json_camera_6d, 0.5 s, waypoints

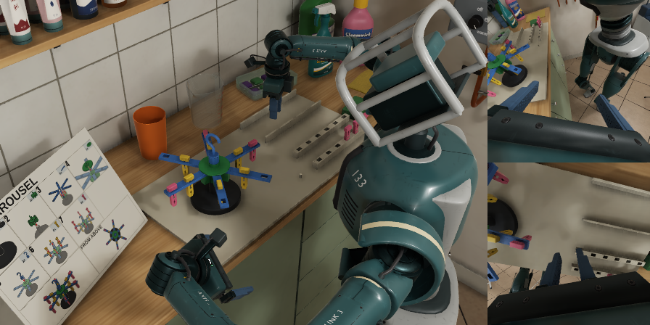R 90 -146 1631, 0 78 63, 31 -60 74, 29. L -23 210 1178, 53 8 84, 48 79 -38, 110. Base. Camera 1091, 0 -78 -63
{"right": {"position": [0.090, -0.146, 1.631], "rotation": [-0.950, -0.195, 0.243, 0.312, -0.597, 0.739], "gripper": 0.029}, "left": {"position": [-0.023, 0.210, 1.178], "rotation": [0.697, -0.606, -0.384, 0.482, 0.792, -0.376], "gripper": 0.110}, "base": [0.000, 0.000, 0.000]}

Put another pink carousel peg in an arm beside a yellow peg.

{"right": {"position": [0.214, -0.148, 1.671], "rotation": [-0.951, 0.198, -0.236, -0.308, -0.592, 0.744], "gripper": 0.029}, "left": {"position": [-0.023, 0.210, 1.178], "rotation": [0.697, -0.606, -0.383, 0.481, 0.792, -0.376], "gripper": 0.110}, "base": [0.000, 0.000, 0.000]}
